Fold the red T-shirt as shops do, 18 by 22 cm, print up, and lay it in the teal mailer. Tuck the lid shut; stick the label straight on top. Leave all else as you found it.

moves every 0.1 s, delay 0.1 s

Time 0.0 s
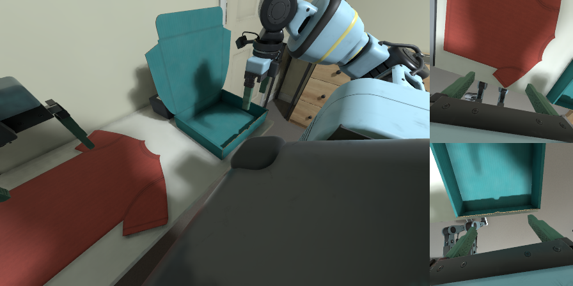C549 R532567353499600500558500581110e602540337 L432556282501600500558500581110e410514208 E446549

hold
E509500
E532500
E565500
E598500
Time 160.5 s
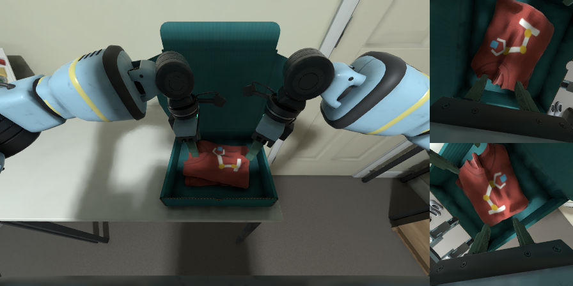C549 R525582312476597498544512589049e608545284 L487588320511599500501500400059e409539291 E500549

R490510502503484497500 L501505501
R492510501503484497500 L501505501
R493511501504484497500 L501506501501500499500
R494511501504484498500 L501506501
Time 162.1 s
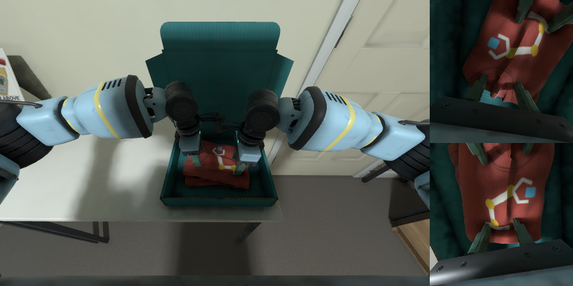C549 R517602313485599500499500600049e598553289 L488603320512599501501501400058e409546291 E500549

R500501500
hold
hold
R500501500500500500503 L500500500500500500503
R501501500500500500508 L500500499500500500507
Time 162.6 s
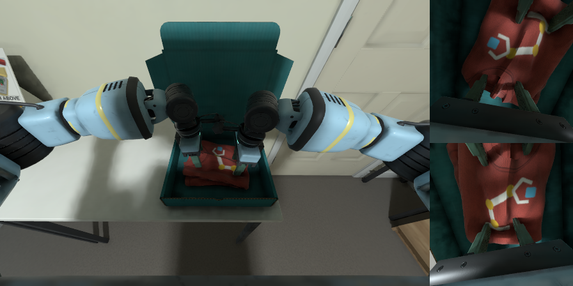C549 R517603313485599500499500600049e598554289 L488604320512599501501501400058e409547291 E500549

L499500497
R502500500500500500505 L499500496499500500506
L499500496
R502501501500500500506 L500500496500500500505
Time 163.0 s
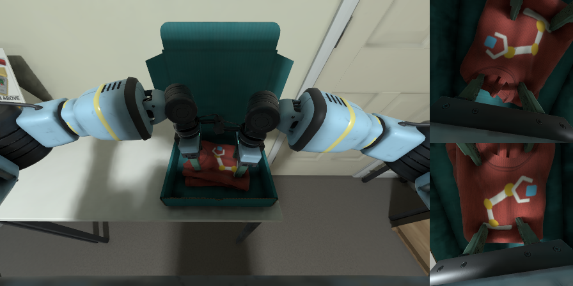C549 R518603313485599500499500600061e599554288 L487604319512599500501500400071e409547291 E500549

R502501501 L500500496
R502501500500500500506 L500500496500500500505
R502501500 L499501496
R502501500500501500505 L499501495500500500505
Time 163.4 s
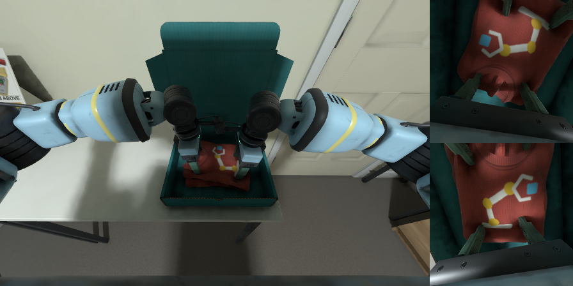C549 R518603313485599500499500600073e599554288 L487604317512599500501500400081e408547290 E500549

R502501500 L499500495
R502501500500500500505 L500500496499500500505
R502501501 L500500496
R502501501 L500500496
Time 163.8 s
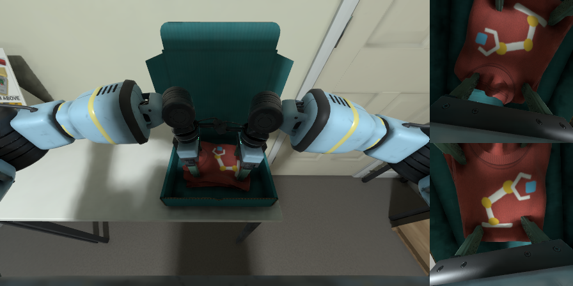C549 R519603313485599500499500600082e600554288 L487604315512599500501499400091e407547290 E500549

R502501500 L499500497
hold
hold
R501500500499500500503
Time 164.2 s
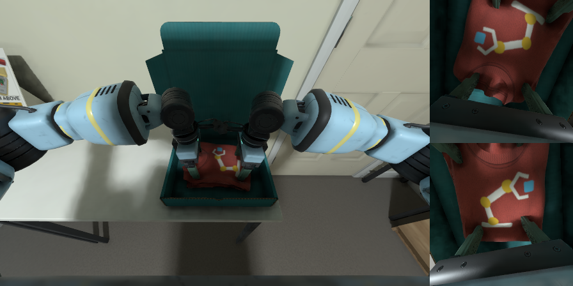C549 R520603313485599500499500600082e600554287 L487604314512599499501499400091e407547290 E500549

R501500500499500500503
hold
R500501500500500500497
hold
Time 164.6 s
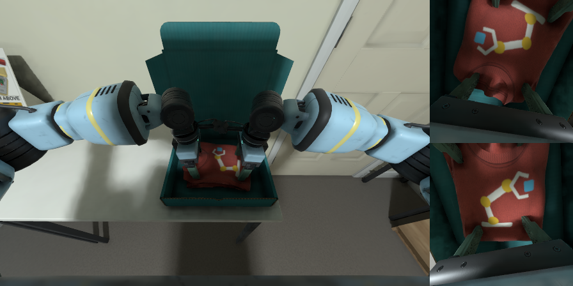C549 R520603313485599499499500600082e600554287 L487604314512599499501499400091e407547290 E500549

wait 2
L500501500
L500502500
R500501501500501500503
L500502500500500500503
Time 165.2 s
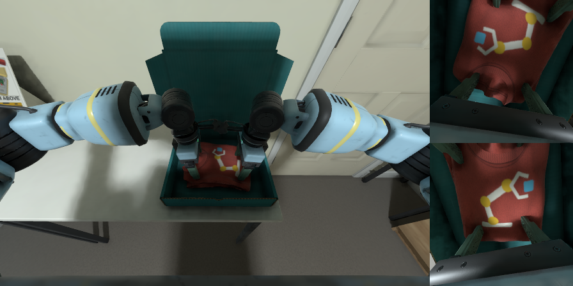C549 R520603313485599500499500600082e601554287 L487604314512599499501499400091e407547290 E500549

L500502500500500500503
R500500500500500500497 L500502500
L500502500500500500497
L500502500
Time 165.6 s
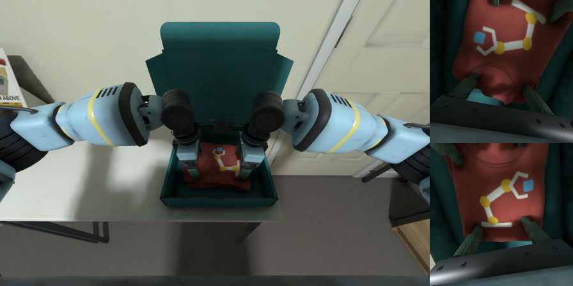C549 R520603314485599500500500600085e600554287 L487605314512599499501499400091e407547290 E500549

R500501500500500499509 L500502500
hold
R500501500500500500500
hold
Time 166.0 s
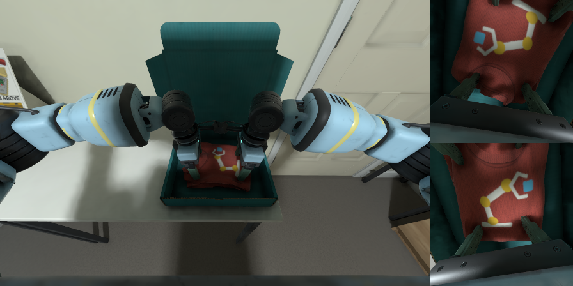C549 R520603314485599500500500600084e600554288 L487605314512599499501499400091e407548290 E500549

L500501500500500500503
hold
hold
L500500500500500500497
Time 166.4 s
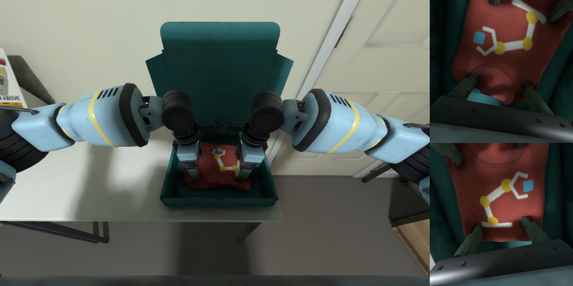C549 R520603313485599500499500600084e600554287 L487606314512599499501499400094e407548290 E500549

hold
L500501500
R501500500
R502500500
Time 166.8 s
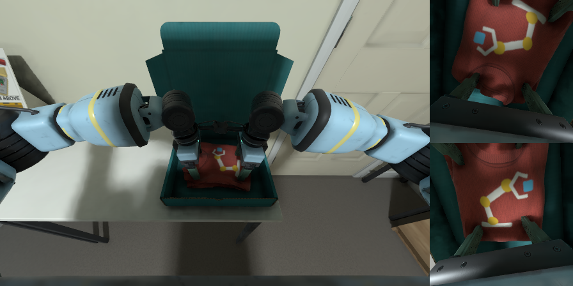C549 R520603313485599500499500600084e600554287 L487606314512599499501499400091e407548290 E500549

R503501500500500499500 L500502500
R504501500500500498500
R505501500500500498500 L500501500501500500503
R506501500500500498500 L500501500
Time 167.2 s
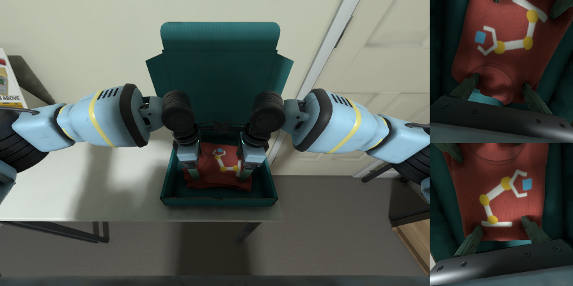C549 R521603313487599500499500600084e601554287 L487606314512599499501499400091e407548290 E500549

R507501500500500497500
R507501500500500497500 L500502500500500500497
R507501500500500497500
R507501500
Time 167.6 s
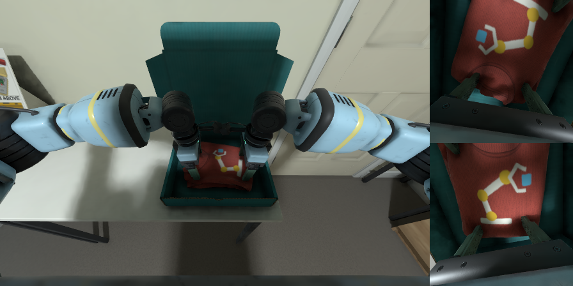C549 R524603313490600500499500600084e602553287 L487606314513599500501500400091e407548290 E500549

R507501500500500498500
R507501500499500497500
R506501500
R506501500500500498500 L500502500500500501503
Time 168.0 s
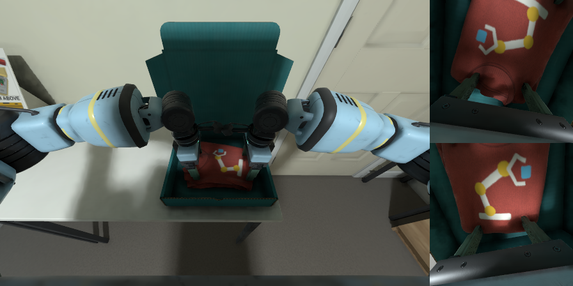C549 R527603313493600500499500600084e602553287 L487606314513599500501500400091e407548290 E500549

R507501500500500498500
R507501500500500498500 L500501500500500500500
R506501500500500497500 L500502500500500500497
R506500500500500497500 L500502500
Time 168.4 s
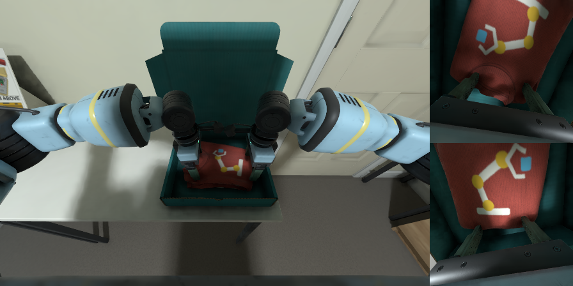C549 R529604313496600500499500600084e603552286 L487606314512599499501499400093e407548290 E500549

R505500501500500497500
R504499501
R502497500
R501495500
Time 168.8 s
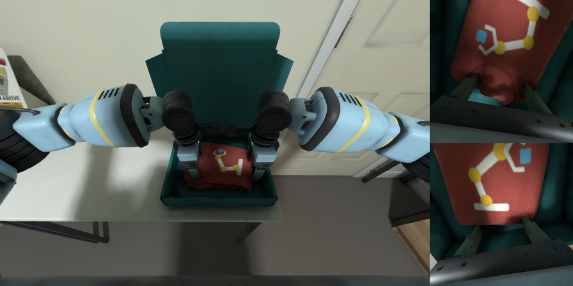C549 R531603313500600500499500600084e603551286 L487606314512599499501499400091e407548290 E500549

R500495500 L500501500501500500503
R500494500
R500494500 L500502501
R500494501
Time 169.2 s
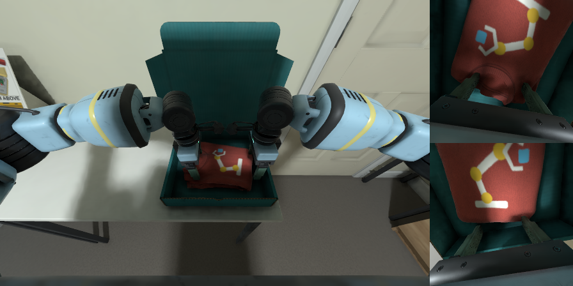C549 R531601313499600500499500600084e604550286 L487606314512599500501500400091e407548290 E500549

R500495501
R500495500e499492501
R500494500e499492501 L500502500500500500497
R501494500e500497500
